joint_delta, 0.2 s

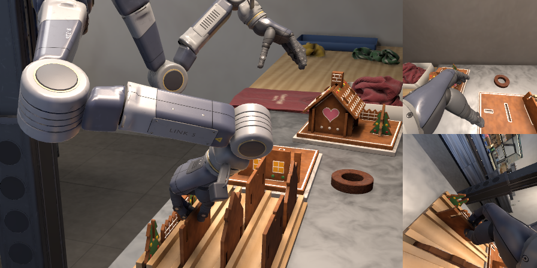R joints 72 63 -102 80 98 -100 -160, 331 -294 88, 9 36 -93, -97 25 0, 2, tips 16 40 124, 22 57 124, 4 57 123, -10 40 66, -21 39 59. L joints 25 29 6 102 34 -98 5, 512 280 256, 9 -49 -86, -99 -17 0, 96, tips 15 12 123, 21 -106 124, 4 -106 125, -13 -107 122, -28 -104 102. Torso joints 707. Base. Camera 414 -1183 559, -8 94 -33, 100 8 0

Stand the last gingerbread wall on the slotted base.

R505511513517510486514498t502514495i499493497m500493496r500500500l500500500 B500500500
